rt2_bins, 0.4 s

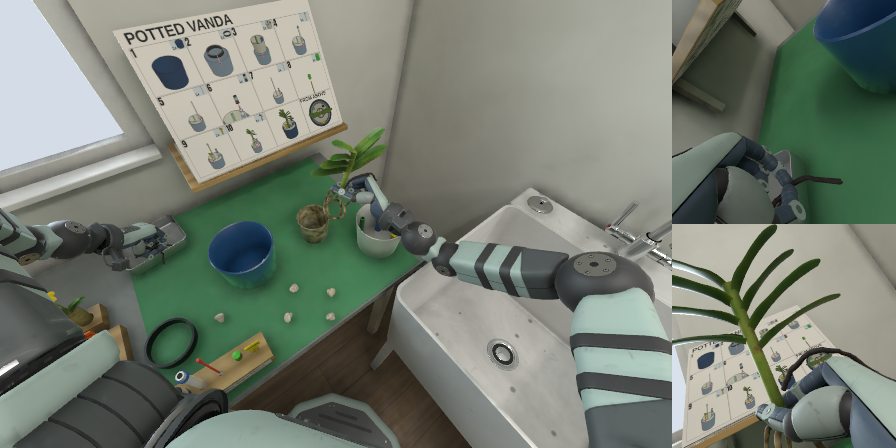R 535 126 1040, -17 98 -2, 91 17 38, 0, tips 22 35 104, 14 40 105, 5 38 53, -9 37 47. L 373 547 870, 0 -2 -100, -100 6 0, 0, tips 15 -33 90, 16 -44 92, 5 -38 52, -8 -36 47. Base. Head 15 51. Camera 127 22 1446, 60 16 -78, 25 -97 0

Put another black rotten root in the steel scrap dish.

0 128 128 128 128 128 128 255 128 128 128 128 128 128 128 128 128 128 128 128 158 179 118 128 130 161 255 128 128 128 128 128 128 128 128 128 128 128 128 128 128 128 128 128
